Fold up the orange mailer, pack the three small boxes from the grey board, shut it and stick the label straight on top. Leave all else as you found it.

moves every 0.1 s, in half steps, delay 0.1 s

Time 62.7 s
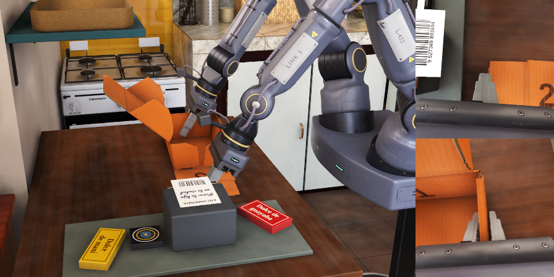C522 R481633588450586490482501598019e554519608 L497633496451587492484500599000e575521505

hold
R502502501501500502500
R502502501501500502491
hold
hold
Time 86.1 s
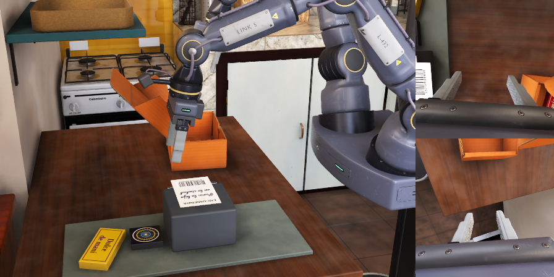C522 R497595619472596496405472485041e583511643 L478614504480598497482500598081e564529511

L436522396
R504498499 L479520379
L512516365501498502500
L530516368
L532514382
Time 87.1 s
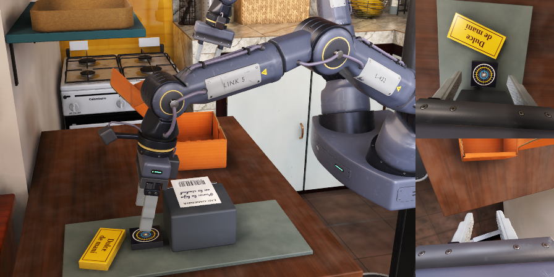C522 R497595619472596496405472485041e583511643 L471622455480598497481499598081e554550487

L502502501
L502518501499500498500
L502534501499500496500
L504544501501500496500
L504544501501500496500
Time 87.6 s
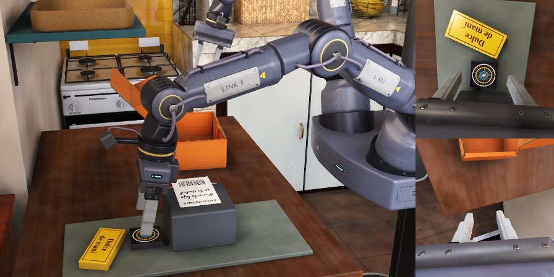C522 R497595619472596496405472485041e583511643 L471626455481598496480500598081e553552487

L504536501
L502526501500500500473
L502512501500500500500
hold
hold
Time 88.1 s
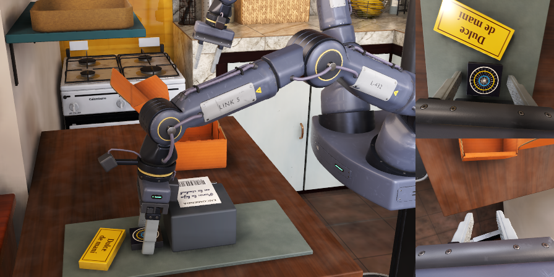C522 R497595619472596496405472485041e583511643 L471635455483598497480500598081e551556486

hold
hold
L502496499
L502482499500500500497
L501464504
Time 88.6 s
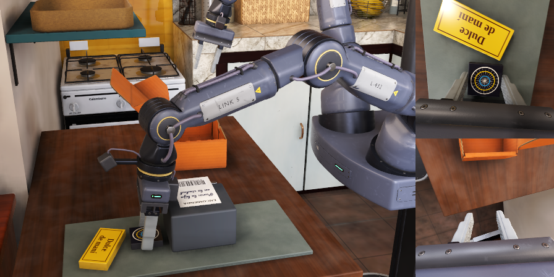C522 R497595619472596496405472485041e583511643 L471634455483599497480500598056e551556487

L496442522
L488434545
L480448581
L473466614
L474478631
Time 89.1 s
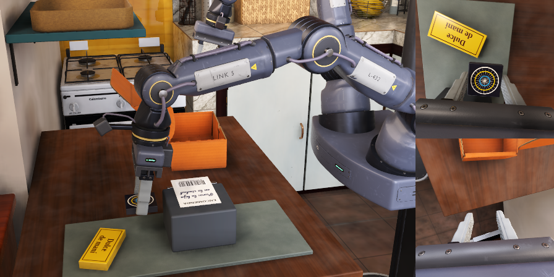C522 R497595619472596496405472485041e583511643 L467621468483599497481500598056e551551492

L484478630
L522476617500502500500e521442563
L564472602500504500500e553410551
L597470588501506502500e578398538
L610474576502506499500
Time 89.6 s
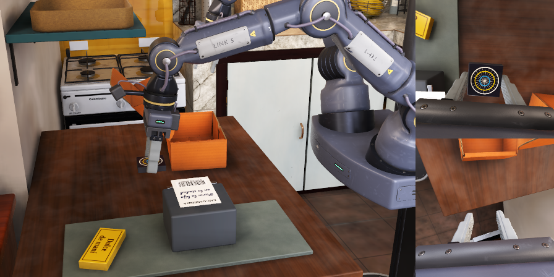C522 R497595619472596496405472485041e583510643 L472615499483598496482500598056e555537508

L611478574501506498500
L604480584499506498500
L582484603
L555490617502502499500
L523500627
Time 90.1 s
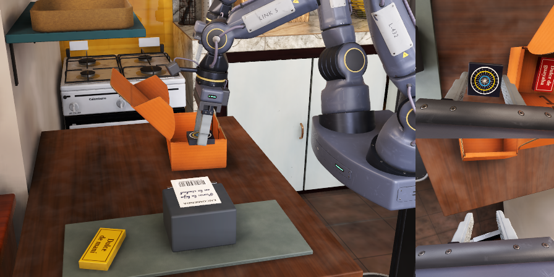C522 R497595619472596496405472485041e583511643 L497610523482598497487500599056e577518516

L499506632
L480508631499500498500
L472508625
L471508607
L475506578
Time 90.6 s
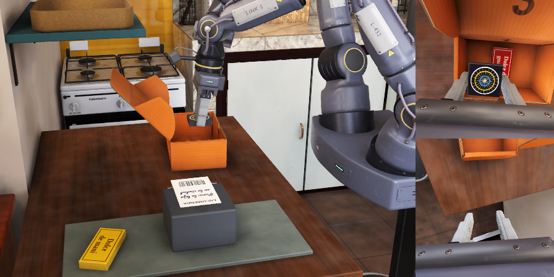C522 R497595619472596496405472485041e583511643 L494612556483599497487501599056e573521533

L485502542
hold
L501498498
hold
L501504498
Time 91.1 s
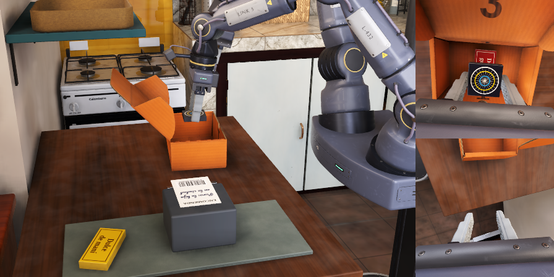C522 R497595619472596496405472485041e583511643 L491612564483599498487500599056e569526539

L501530498
L501560498
L499576498
L500572500
L502556499
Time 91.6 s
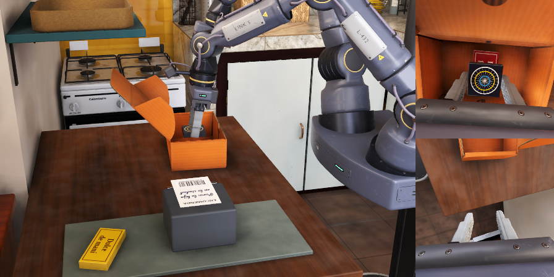C522 R497595619472596496405472485041e583511643 L490625564483599498487500599056e566529540

L501532498501500502515
L503514497
hold
L502498499
hold
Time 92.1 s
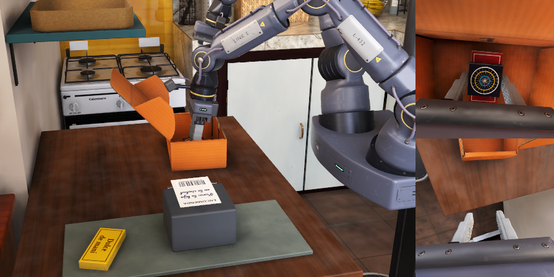C522 R497595619472596496405472485041e583511643 L491632564483598498487500599063e563532542

hold
L502494499
L502476499
L504452499
L510422497
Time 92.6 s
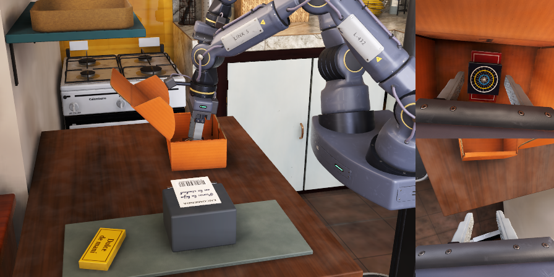C522 R497595619472596496405472485041e583511643 L490629564482598498487500599071e564531542

L514402490498498501508
L516416454493484506500
L517450409489470514500
L518476376487460519500e550462492
L515490360483456522500
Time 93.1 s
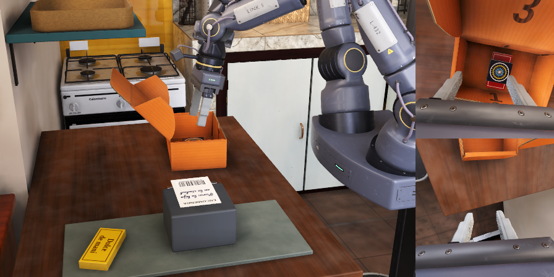C522 R497595619472596496405472485041e583511643 L494611552477597490473504596079e574522537

L509496353483456520500
L501496356485460519500
L484496361487462519500
L466496364487464519500
L447496363486466517500
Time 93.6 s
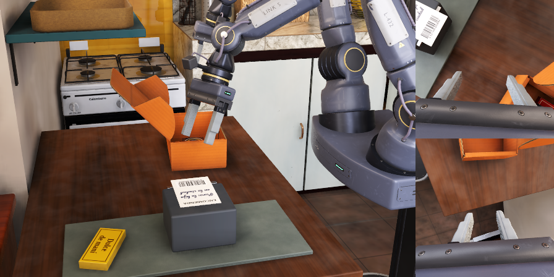C522 R497595619472596496405472485041e583510643 L493610514469589467438507578079e580517536

L438496374487470514500
L433498378489472514500
L431498379489474514500
L429498381489476512500
L429496379489476512500
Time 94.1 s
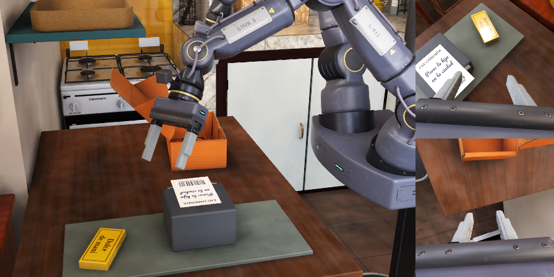C522 R497595619472596496405472485041e583510643 L476609481470581449419506558079e564528532

L431496379491476513500
L433500384491476513500
L435518394491478513500
L442540417493484511500
L460558449495490506500
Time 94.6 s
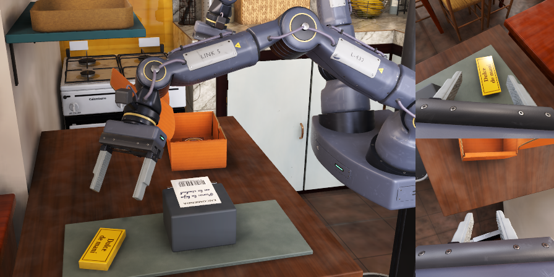C522 R497595619472596496405472485041e583510643 L458611451474573437408501539079e546550518

L476564482
L490540501
L499516502
hold
hold
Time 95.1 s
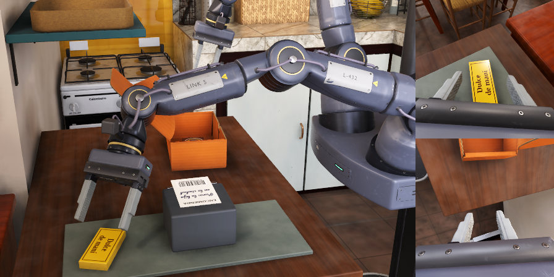C522 R497595619472596496405472485041e583510643 L453622446475572435407500536079e540566511

hold
hold
L502498501
hold
L502498501
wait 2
L502528501
L503556503500498500500
L504558501
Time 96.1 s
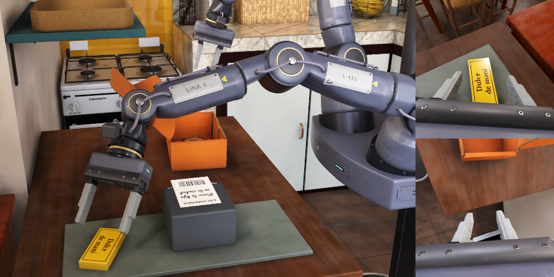C522 R497595619472596496405472485041e583510643 L453626447475572435407500536079e540567512

L504540499501498502467
L504520499
hold
hold
hold
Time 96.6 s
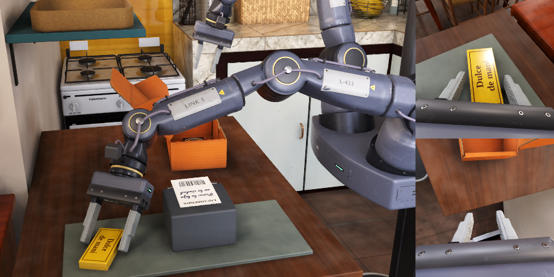C522 R497595619472596496405472485041e583510643 L453633447476572435406500535061e539572512

hold
L502494499
L502480499
L504460501500500500497
L509430502
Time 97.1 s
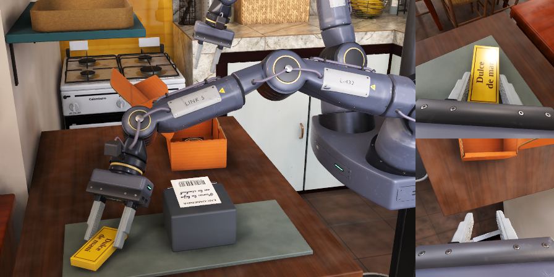C522 R497595619472596496405472485041e583510643 L453631447476572435406500535049e539571512

L518406505
L529402521500504500500
L541416540500512500500
L546448557500524500500
L550480571500536500500
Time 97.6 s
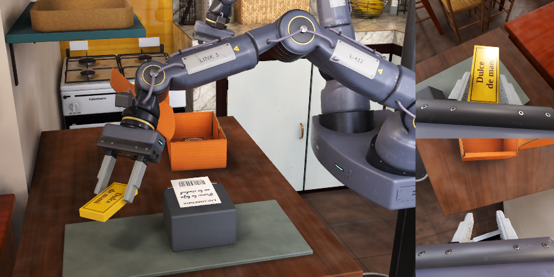C522 R497595619472596496405472485041e583510643 L459609453471572437409499541049e545552518

L556498586499544498500
L568502603499548498500
L578502615500552500500
L581502620500554500500
L580502616500552500500
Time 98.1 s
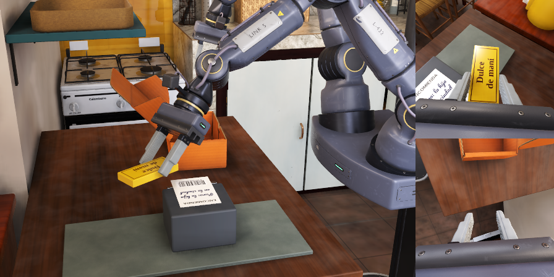C522 R497595619472596496405472485041e583510643 L476608479447571454434500575049e566526530

L580502616501552498500
L578502617501554498500
L571504619499560498500
L558504618500552500500
L544504627502530499500
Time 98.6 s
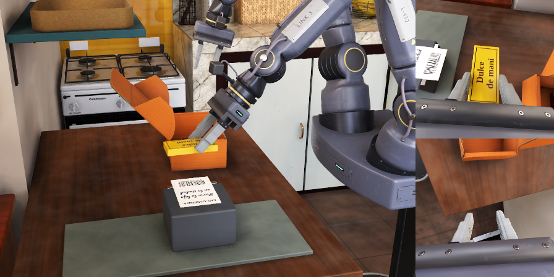C522 R497595619472596496405472485041e583510643 L495609510432572485479500598049e588512530

L524506632
L505506638
L487506633
L476506630500500500500
L471504621
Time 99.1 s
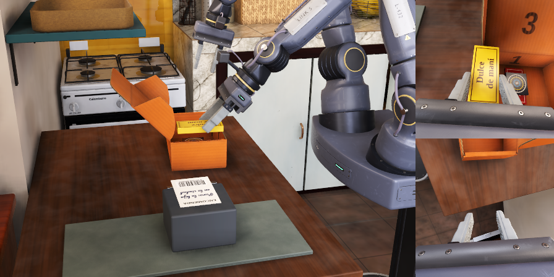C522 R497595619472596496405472485041e583510643 L497611546431572491487500599049e595515550

L472500596
L479498564
L490498528
hold
hold
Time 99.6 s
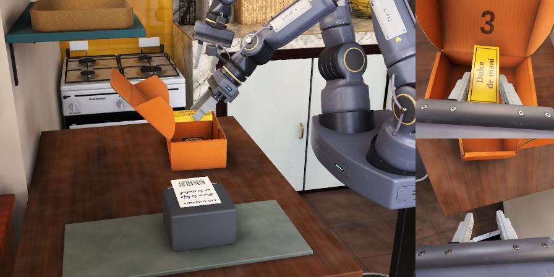C522 R497595619472596496405472485041e583510643 L491611564431572491487500599049e594522562

hold
hold
hold
L503498495
hold
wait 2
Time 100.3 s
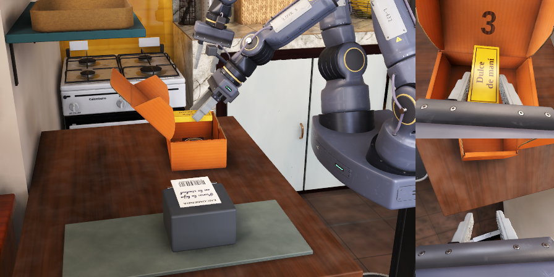C522 R497595619472596496405472485041e583510643 L491611564431572491487500599049e593521562

L508520500
L515544500
L513562500
L506560500
L503548497
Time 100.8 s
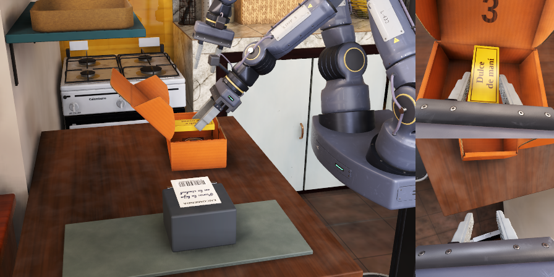C522 R497595619472596496405472485041e583510643 L492619564431572491487500599049e592526567

L501530498500498500515
L502514499
hold
L504498499
hold
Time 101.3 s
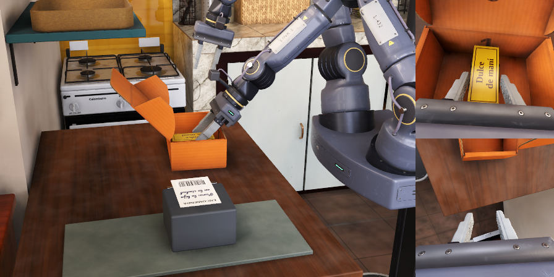C522 R497595619472596496405472485041e583510643 L492627564431572490486500599063e590531572

hold
L502494499
L502478499
L504456499
L509426495
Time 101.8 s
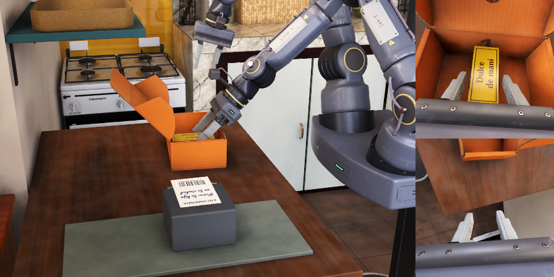C522 R497595619472596496405472485041e583510643 L493625564431572491486500599064e590530571

L514406483501500498466
L516406454502500479500
L510414422504500457500
L488426401505500455500
L467442401506500465500
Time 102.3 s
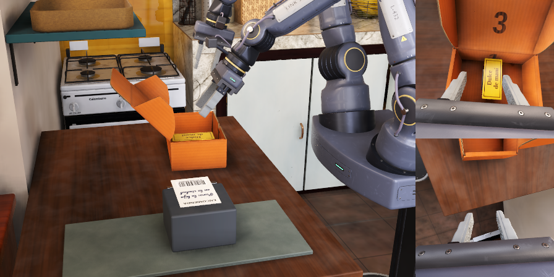C522 R497595619472596496405472485041e583510643 L495604556443581492486501599057e593514545

L452466420505500480500
L451486446
L469498472
hold
hold
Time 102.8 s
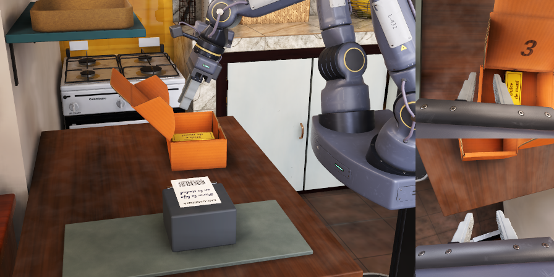C522 R497595619472596496405472485041e583510643 L485596538457590494487500599030e582515527

hold
hold
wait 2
L502498501
hold
hold
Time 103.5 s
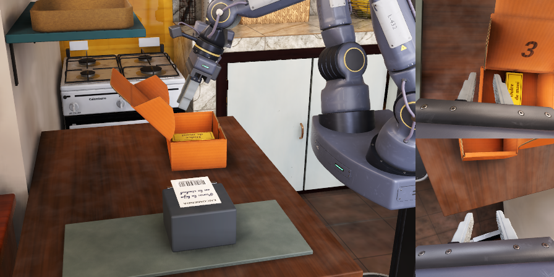C522 R497595619472596496405472485041e583510643 L485596538457590494486500599030e582515528

hold
L478500496
L455500495
L441502492
L439500493
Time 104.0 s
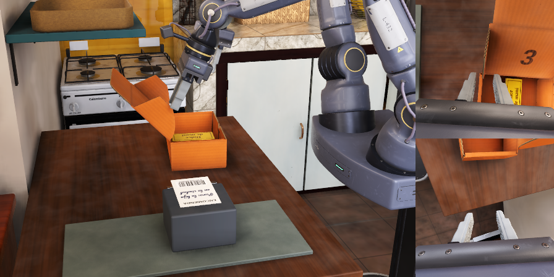C522 R497595619472596496405472485041e583510643 L478596537457590494486500599030e578517528

L441500492499502502500
L448500494499502502470
L468498497
hold
hold
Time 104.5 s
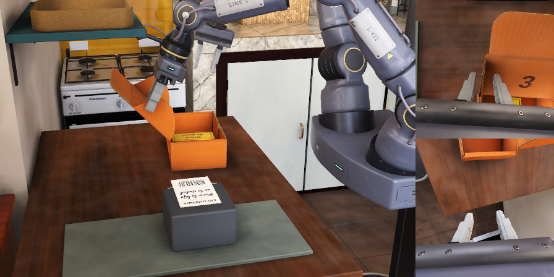C522 R497595619472596496405472485041e583510643 L465597536457590494487500599030e567525529

hold
hold
R498494494 L504498499501500504500
R488470472499500502500 L516492499497500520500
R473442445499500504500 L532486501494500537500
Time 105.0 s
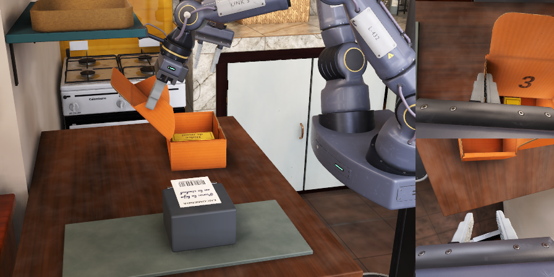C522 R496594618472596496405472485041e583510643 L466596536454589494487500599002e567525529

R461418424500502506500 L545486503494500550500
R454410415500502508500 L547492505492500552500
R451406410498502509500 L550498506493500554500
R452406408498502509500 L552504508493500554500
R454420401498502507500 L551510510492500552500
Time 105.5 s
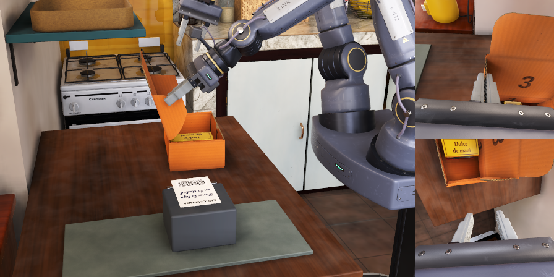C522 R485573598466594496407466487041e575511637 L477593537419557490487499599002e588516545

R458436392498500507500 L548512509492500552500e537620683
R467472389 L543516506492500550500e521638650
R480506397 L536514502494500543500e509632610
R487534429501500502500 L523510500495500526500
R491546469 L510504497498500509500
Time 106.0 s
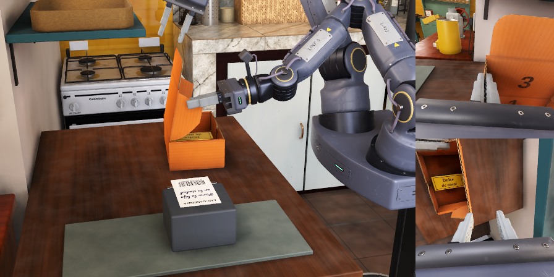C522 R476564571464593495408463487041e562514621 L489596539402515487487500599002e598545589

R502538493499500504500
R515526500498500507500 L502500499
R528514502498500507500
R532514503501500502500
R532518503501500496500
